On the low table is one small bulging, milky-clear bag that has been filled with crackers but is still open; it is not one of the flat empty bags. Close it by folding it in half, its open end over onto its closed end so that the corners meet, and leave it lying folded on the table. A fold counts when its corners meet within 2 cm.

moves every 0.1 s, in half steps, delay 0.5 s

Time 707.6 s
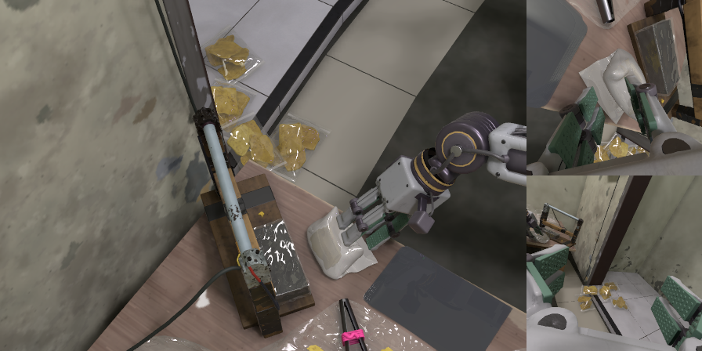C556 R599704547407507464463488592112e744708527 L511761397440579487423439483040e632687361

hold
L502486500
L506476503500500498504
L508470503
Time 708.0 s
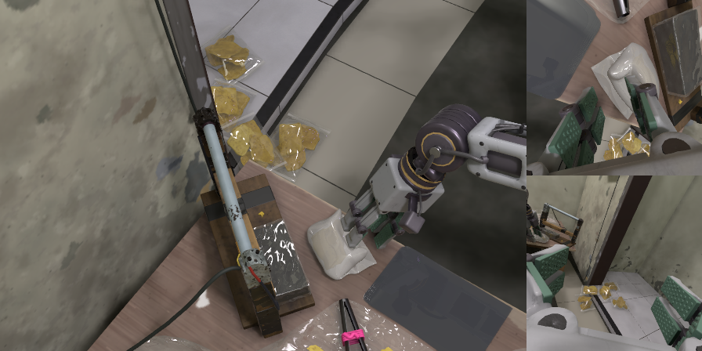C556 R599704547407507464463488592112e744708527 L512761397452587489415451481040e626685359

L506470501500500498506
L506470501
L508472501
L506482503
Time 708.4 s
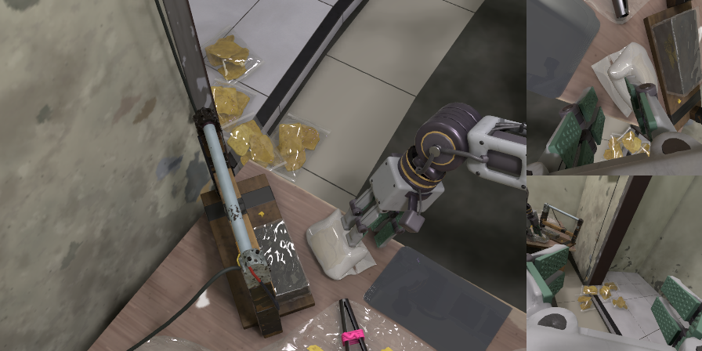C556 R599704547407507464463488592112e744708527 L513759398452587489415451481042e627684358

hold
L500496500
hold
hold
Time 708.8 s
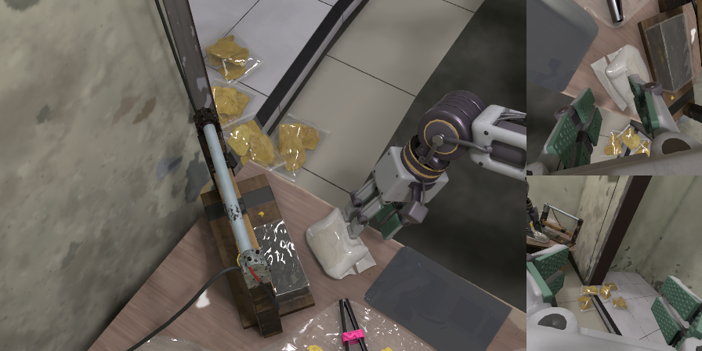C556 R599704547407507464463488592112e744708527 L514753398453588490414452481048e628682356

L496492500492512497500
L492488501482524496500
L492488501480530496500
L492490501481530494500
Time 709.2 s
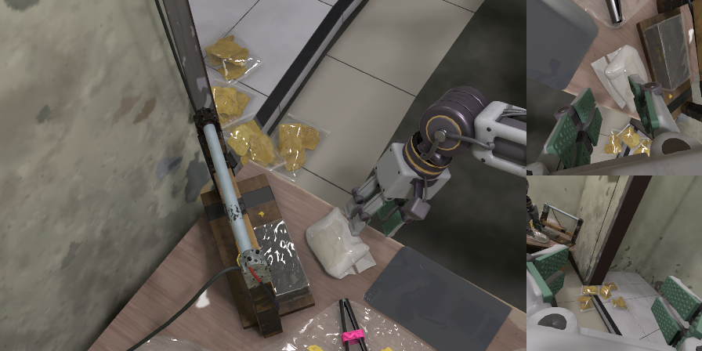C556 R599704547407507464463488592112e744708527 L514753398453588489414452481048e628682356

L492488499481530494500
L490488499481530494503
L492490501479530493500
L492490501479528493500
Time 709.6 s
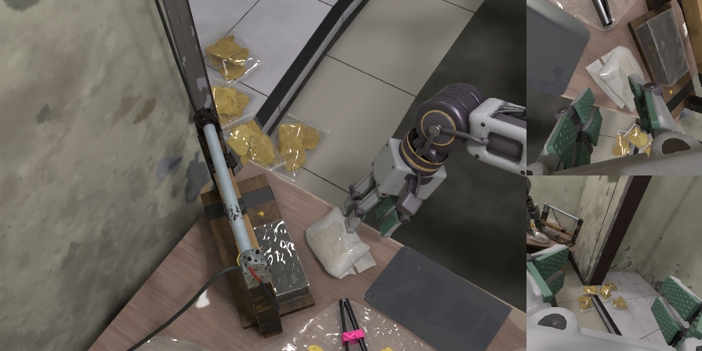C556 R599704547407507464463488592112e744708527 L513752398454588487412453498048e623677354

L492490499481528494500
L492492499481528494500
L492492501481530494500
L490492501480530496500
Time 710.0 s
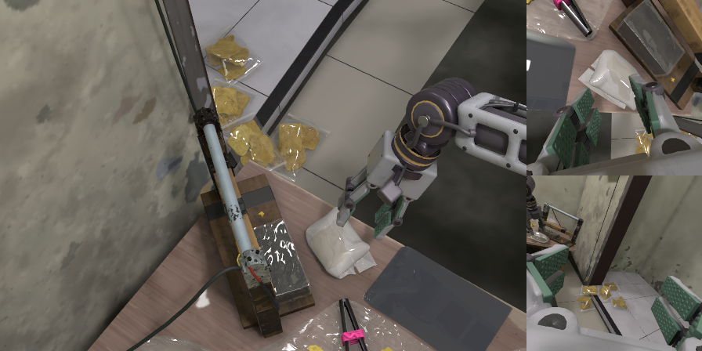C556 R599703547407507464463488592112e744708527 L511750398455588484412459525051e615670351

L490494501480528496500
L492494499481528494503
L490494499481530494500
L492496501481530494500
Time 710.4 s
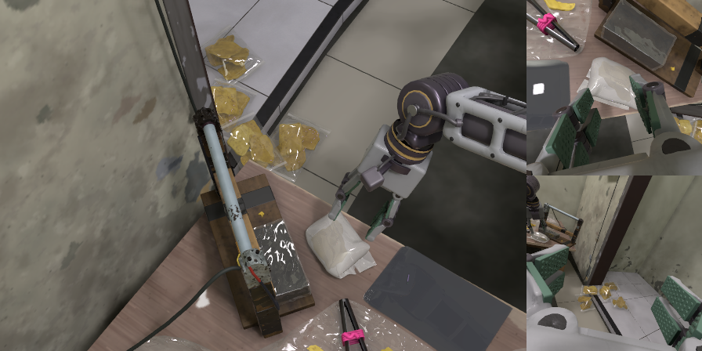C556 R599704547407507464463488592112e745708527 L508749398455587480418469548051e607664349

L492496501481528494500
L492496501481528494500
L492496499481528494500
L492496499482526496500
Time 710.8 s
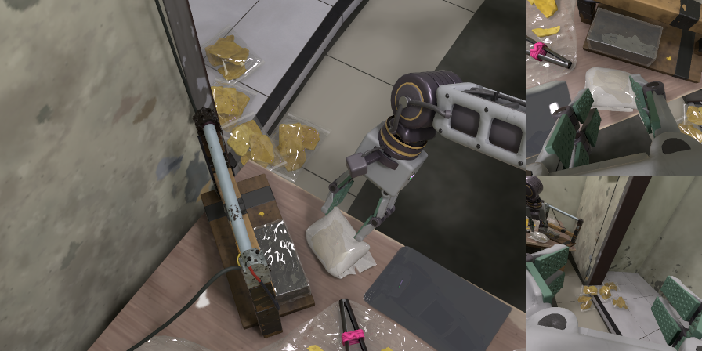C556 R599704547407507464463488592112e745708527 L506748398454586477430481569054e600657349

L494496499490516497500
hold
hold
hold
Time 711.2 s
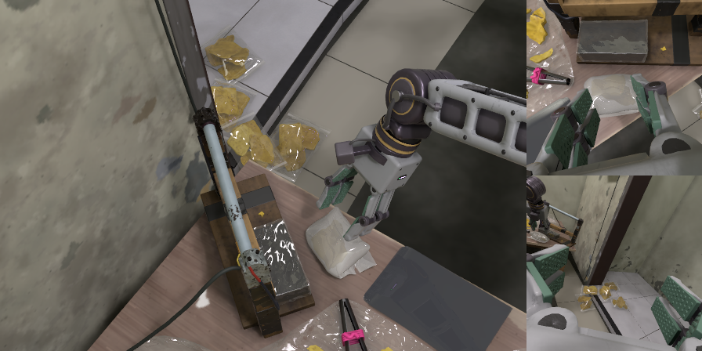C556 R599704547407507464463488592112e745708527 L504748398453585474446496584054e593650351

hold
L502496500
L504496500
hold
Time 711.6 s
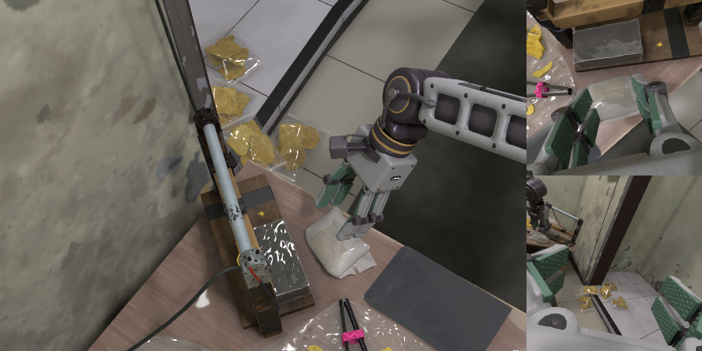C556 R599703547407507464463488592112e745708527 L503748398453584474452500588054e590648351

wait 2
L500504500500500502500
L500514500502500502503
L500516498
L502516498502500502509
L502516496502500502500
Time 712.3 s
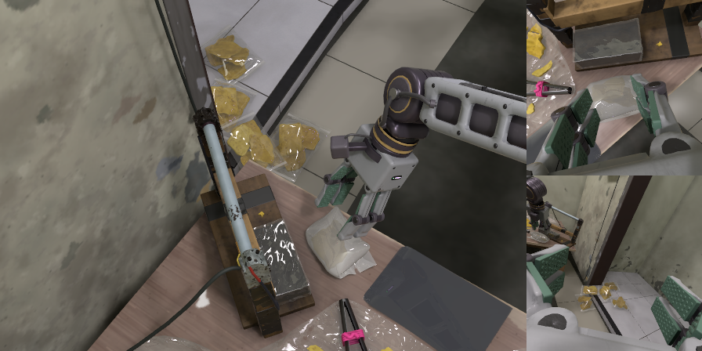C556 R599704547407507464463488592112e745708527 L503748398453584474452500588054e591648351

L505516495504500502507
L503516494
L505516493502500500507
L503514492502500502500
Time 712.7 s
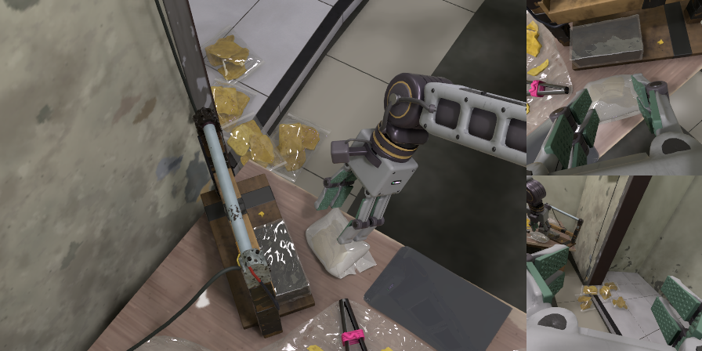C556 R599704547407507464463488592112e745708527 L503752398452584475452499588060e590650352

L503516492504500502505
L503516494
L502516496502500500503
L502516496502500502500
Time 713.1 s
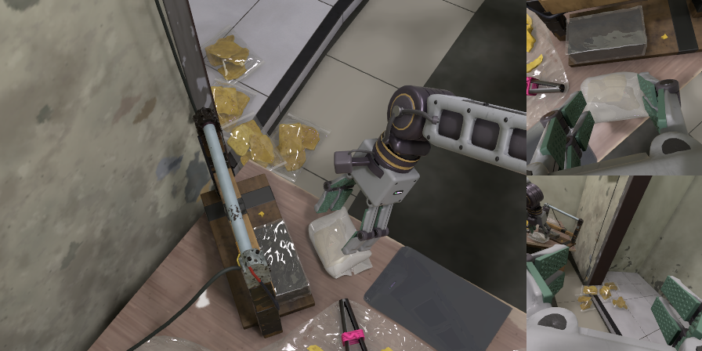C556 R599703547407507464463488592112e745708527 L503756397451584476452497588073e592652352

L502514496
L502508498
hold
hold
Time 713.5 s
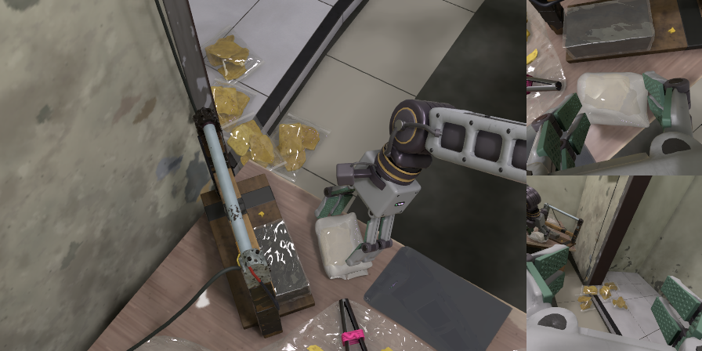C556 R599703547407507464463488592112e745708527 L504760396450584478452495587084e593655352

hold
L502486498500500500503
L502474498498500500509
L504464500496500500500
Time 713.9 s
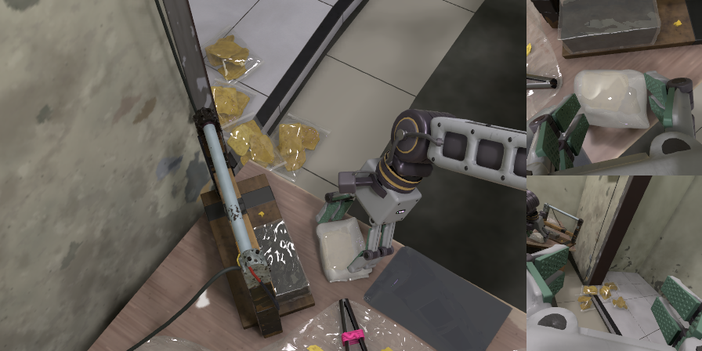C556 R599704547407507464463488592112e745708527 L504763395450584478452494587085e594657352

L508464499494500497509
L510464497494500499500
L514466498494500501509
L520470498494500501500
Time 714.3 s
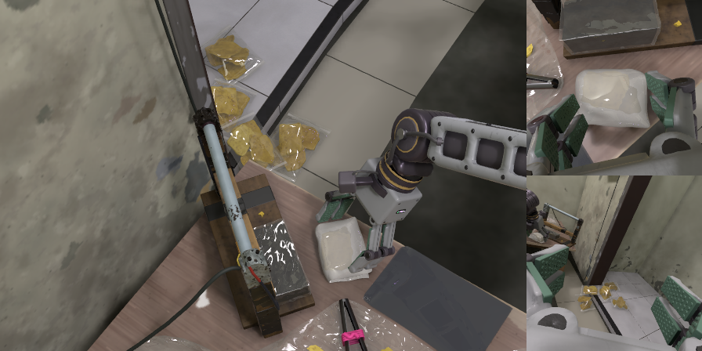C556 R599703547407507464463488592112e745708527 L504761395450584478452494588094e593655352

L520474498494500501500e527508489
L512482499e523514493
hold
hold
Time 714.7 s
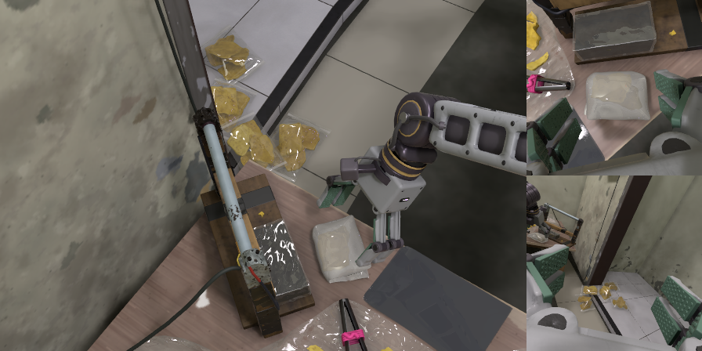C556 R599704547407507464463488592112e745708527 L506754395450583475452498588109e593649350

hold
L517488508498500504500
L532478518495500507500e529518493
L547474526495500511500e539524493
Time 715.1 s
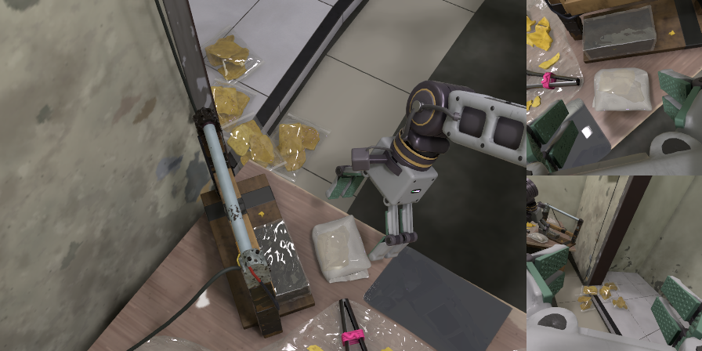C556 R599704547407507464463488592112e745708527 L509751394450582473452500588110e597650348

L553474528492500515500
L559478531492500515500
L557482533492500513500
L549488526493500511500
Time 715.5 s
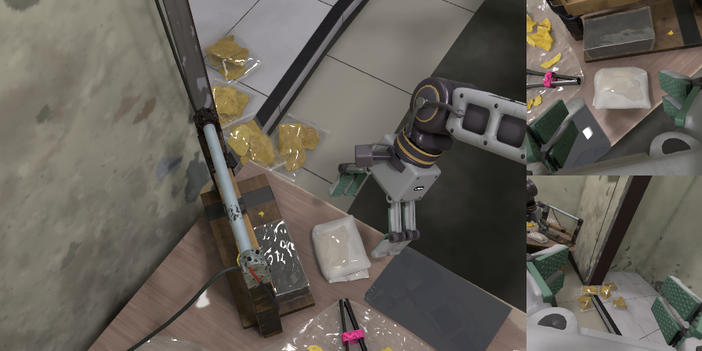C556 R599703547407507464463488592112e745708527 L512749396448580471452501588110e600652348

L538492519495500509500
L521496511
hold
hold
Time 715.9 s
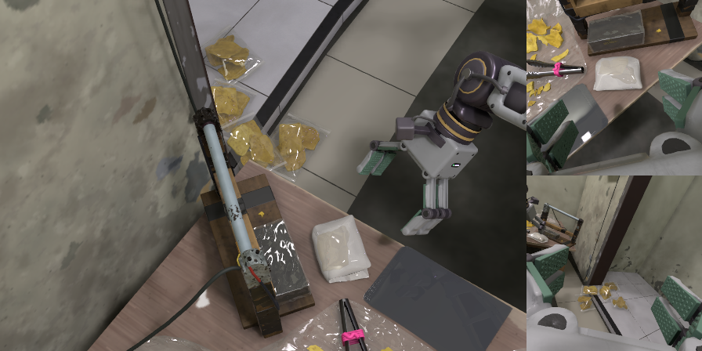C556 R599704547407507464463488592112e745707527 L524745402440573467452500588110e605655347

hold
hold
hold
hold
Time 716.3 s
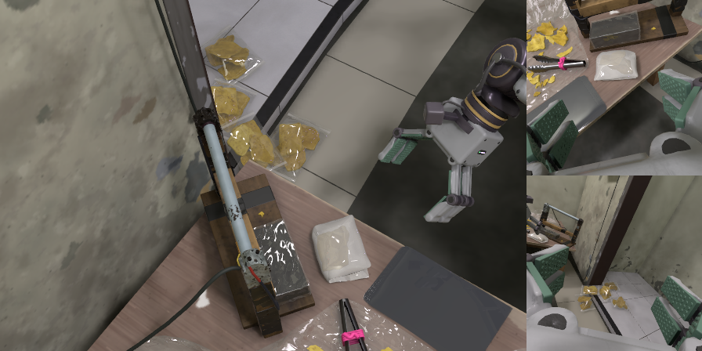C556 R599704547407507464463488592112e744707527 L529745405437570466452500588110e606656347

hold
hold
hold
hold
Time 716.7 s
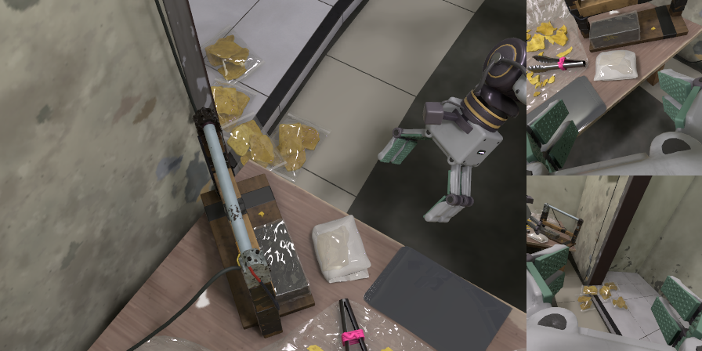C556 R599703547407507464463488592112e744707527 L529745405437570466452500588110e606656347

hold
hold
hold
hold
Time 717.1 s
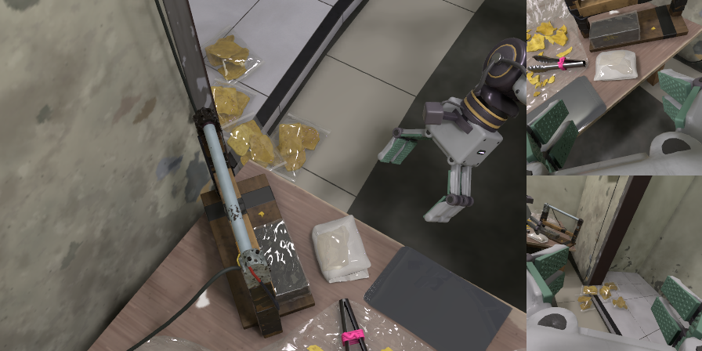C556 R599704547407507464463488592112e744707527 L529745405437570466452500588110e606656347

done
